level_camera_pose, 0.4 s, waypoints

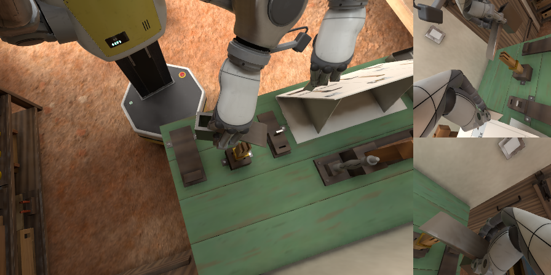R 16 404 140, -31 95 1, -9 -1 -100, 36, tips 14 23 134, 25 76 136, 7 75 135, -11 46 60. L 239 425 258, 25 96 -10, 31 2 95, 0, tips 17 -42 134, 18 -57 136, 7 -49 68, -11 -47 60. Base. Camera 692, -4 96 27, 100 4 0
R504601285469595501491499400036t500500500i500500500m500500500r500500500 L560606315525596490531502595000t500500500i500500500m500500500r500500500 B500500500

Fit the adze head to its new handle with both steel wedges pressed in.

R522602283471595491525499403021t502532490i498484496m499484494 L568597319521597486555500584001t504469485i507532482r500501500
